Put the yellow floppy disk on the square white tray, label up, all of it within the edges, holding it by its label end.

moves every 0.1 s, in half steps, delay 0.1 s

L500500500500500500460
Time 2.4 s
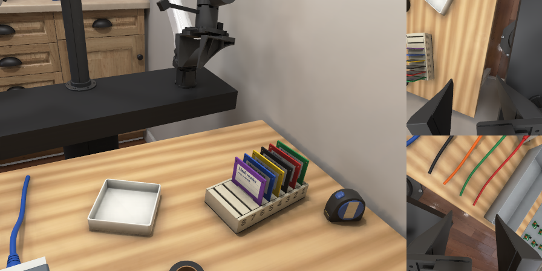C533 R363583379508592462445472421075 L497582460501591459430530565075

L517496482498516486460
L541490455497540466460
L564486422501568448466
L587484388504592434500
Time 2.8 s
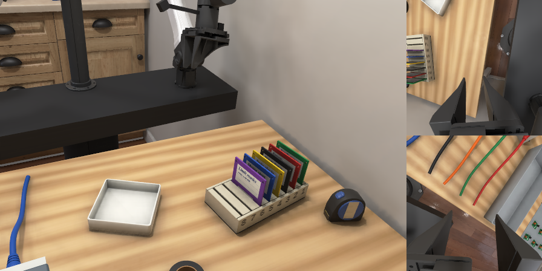C533 R363583379508592462445472421075 L497583460500592460432529567031

L604484367508608426500
L612490359512618426500
L612500361516620426500
L612504365520622429500
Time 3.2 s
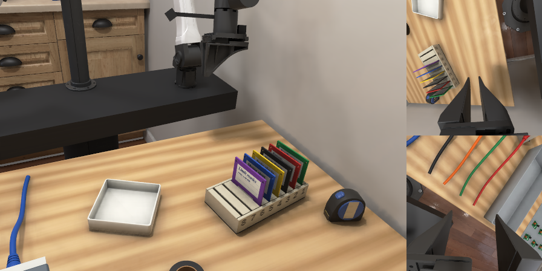C533 R363583379508592462445472421075 L509582444507593465474536590015

L610506367520622429500
L608512365522622431500
L608518363524620431500
L608524359524616433500
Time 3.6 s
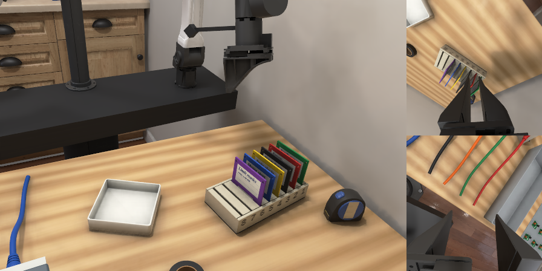C533 R363583379508592462445472421075 L521583425516593467528528592015

L600530367522606439500
L587534380518594446500
L571532402515576456500
L552530425511558466500
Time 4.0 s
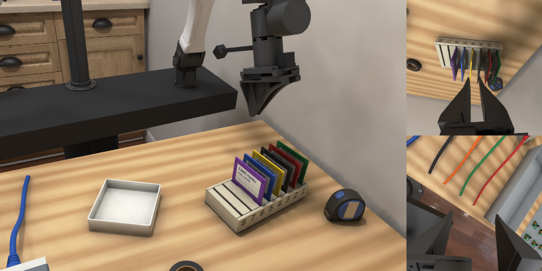C533 R363583379508592462445472421075 L533587407523591465569510572015

L536522445
L523516461
hold
hold
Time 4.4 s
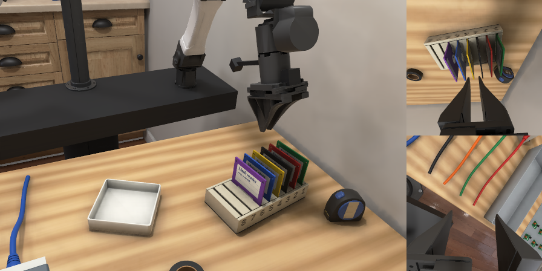C533 R363583379508592462445472421075 L537591401525590465581500559015

hold
L506502484498502496500
L506502484
hold
L505514474492494496500
L501530458482482495500
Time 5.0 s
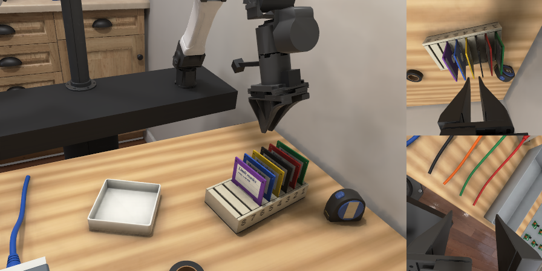C533 R363583379508592462445472421075 L538591401525590464582500557015

L505562454480476495500
L511600460486476498500
L517618472496482500500
L523610475500490500500
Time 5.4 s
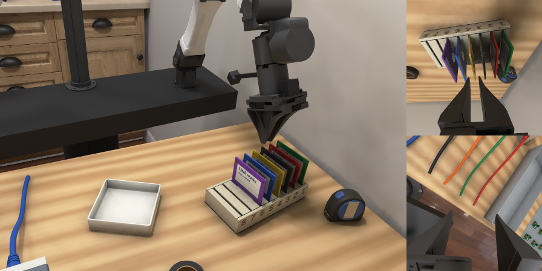C533 R363583379508592462445472421075 L537597397528588462578502562015

L525596477502496500500
L518582485504500500500
L512560492504500500500
L510542496
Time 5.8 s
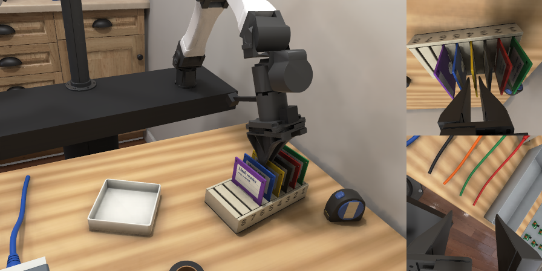C533 R363583379508592462445472421075 L539608395528588463577502564015

hold
L508526502504500500485
L506526504504500500500
L506526504
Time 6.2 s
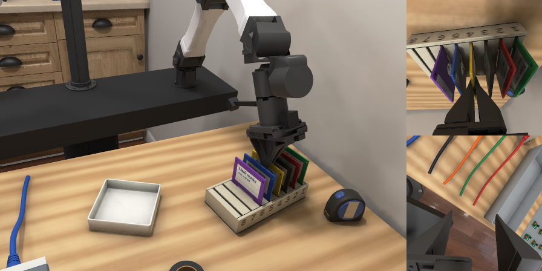C533 R363583379508592462445472421075 L540609394529588462577502564003

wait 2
L504480514
L501436524506500502500
L495398534510500502500
L493364538512500504500
L491352530512496504500
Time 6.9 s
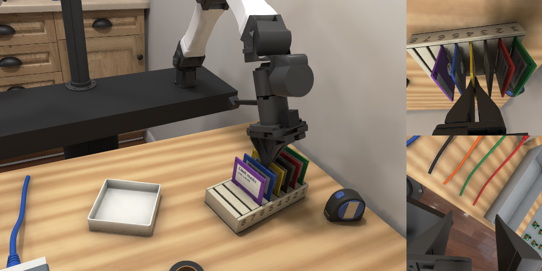C533 R363583379508592462445472421075 L540607394528588463577502564002

L487358522510492506500
L470366505496486508500
L448386491482478509500
L428422482474472515500
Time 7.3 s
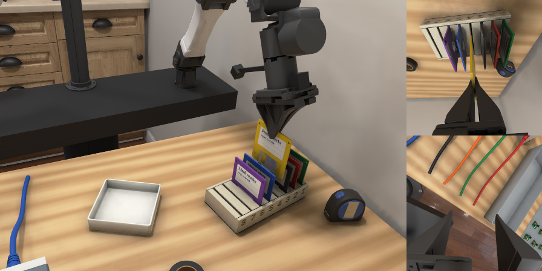C533 R363583379508592462445472421075 L540586393529588462576503565002

L413446474464468517500
L403446465454466517500
L401448457442460516500
L405454451435456518500
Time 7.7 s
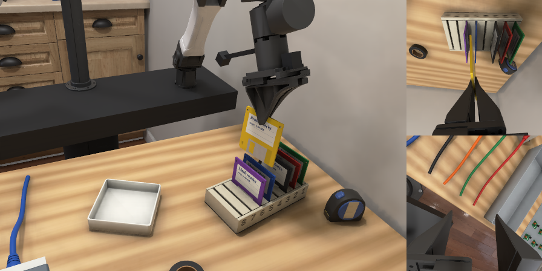C533 R363583379508592462445472421075 L530580392527587458569513571002

L405464449433454520500
L405476449433452524500
L403482449433452526500
L403486451433450526500
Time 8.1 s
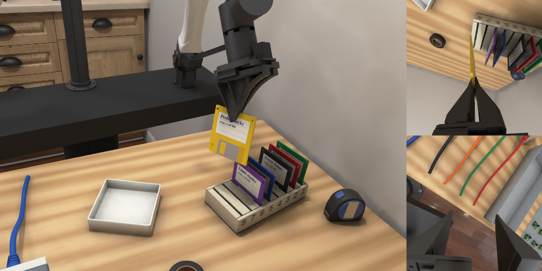C533 R363583379508592462445472421075 L516579389527579445556533576002

L403488453433450528500
L405488457431448528500
L407494459431448530500
L405510461433446532500
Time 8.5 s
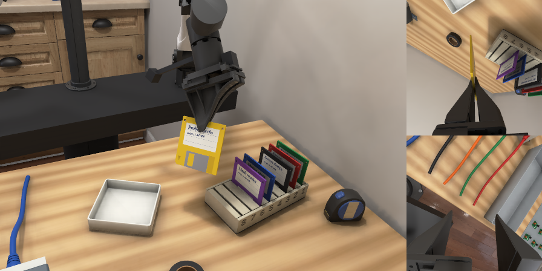C533 R363583379508592462445472421075 L503583387529572437541550576002

L403530463433444532500
L395546465433444534500
L391556471435444534500
L403564477443450530500
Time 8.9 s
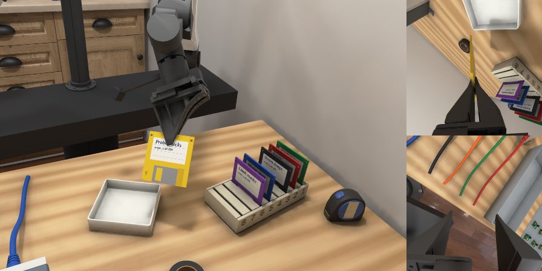C533 R363583379508592462445472421075 L486590385534561428519570568002

L422568484455458525500
L448560493
L470544497476476511500
L484526496
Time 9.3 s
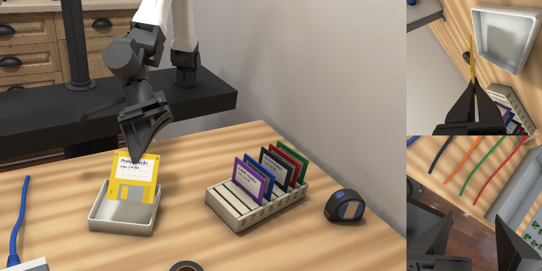C533 R363583379508592462445472421075 L472602384538553424502582558002

L492520498488488504500
hold
hold
hold
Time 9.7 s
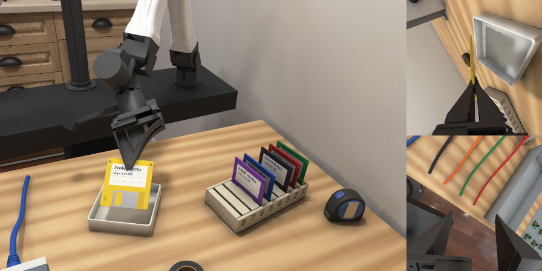C533 R363583379508592462445472421075 L469604384541549423496585552002

hold
L486522492486504504500
L472534485476510509500
L472560489480510507500
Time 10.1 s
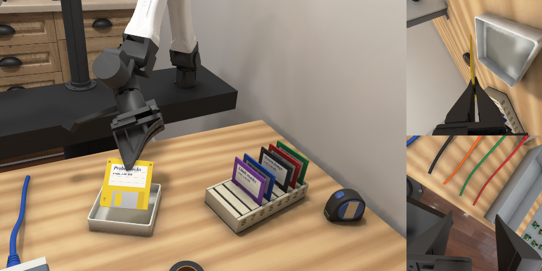C533 R363583379508592462445472421075 L469604383541548422495586550002

L476580499490510506500
L482576503498508502500
L486558504
L490538502498506500500
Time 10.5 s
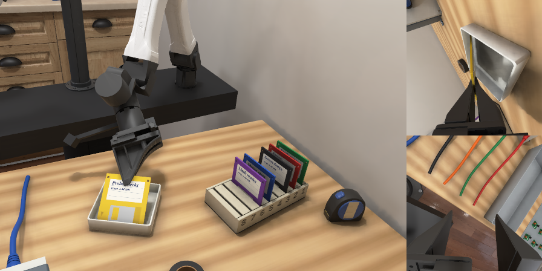C533 R363583379508592462445472421075 L468613384539546420495588548002

L492526502500504500500
L492522504
hold
hold
L494520508504504500516
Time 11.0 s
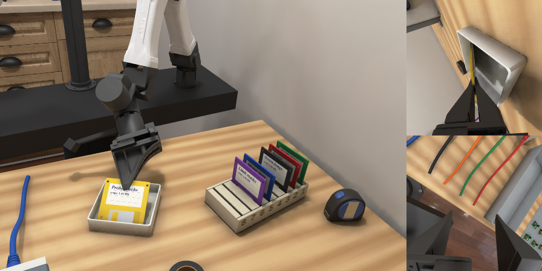C533 R363583379508592462445472421075 L467616383538545419495588547002

hold
hold
hold
L496520510510502500500
L502516516524502499500
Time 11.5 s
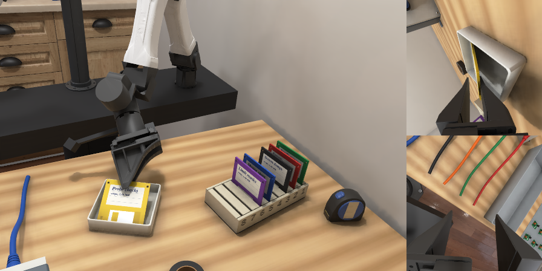C533 R363583379508592462445472421075 L467616383538545419495588547018

L507520524540500499500
L509524534556500498500
L509522538562498496500
L511522542566498496500
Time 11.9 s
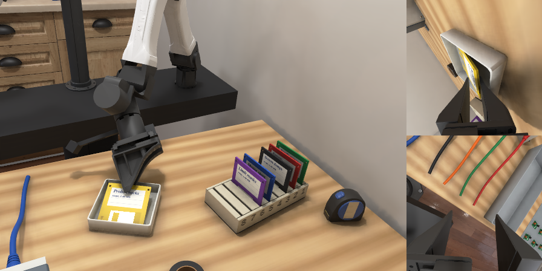C533 R363583379508592462445472421075 L468620385539555426497581559018

L515530550570498494500
L516534558574498494500
L514528556574498494500
L511514546568496496500
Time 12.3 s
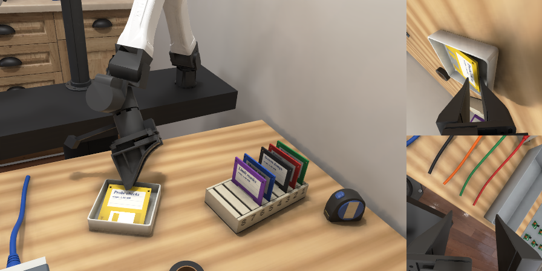C533 R363583379508592462445472421075 L468621388540570441498565576018

L509492546558496496500
L508462562542498495500
L510424572528498495527
L510384570516500496500
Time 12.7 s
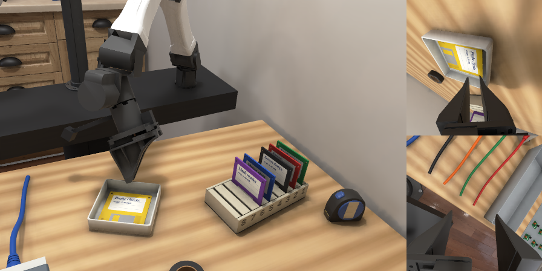C533 R363583379508592462445472421075 L468618390542579455499550587022

L505340550500500500540
L495312520486500504530
L488328500480500505500
L488376496
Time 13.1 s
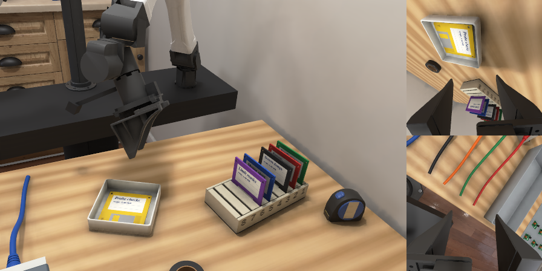C533 R363583379508592462445472421075 L470602396543580458499547588075

hold
hold
hold
hold
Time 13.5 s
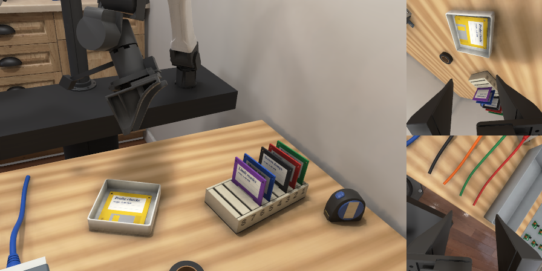C533 R363583379508592462445472421075 L468592395541578454499551586075

hold
hold
hold
hold
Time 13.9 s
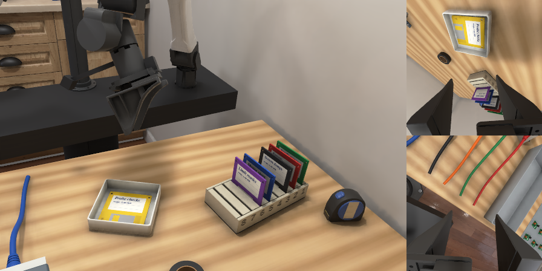C533 R363583379508592462445472421075 L469592396542579455499550586075

hold
hold
hold
hold
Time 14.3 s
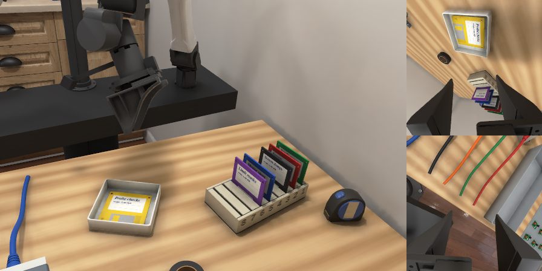C533 R363583379508592462445472421075 L469592396542579455499550586075

done
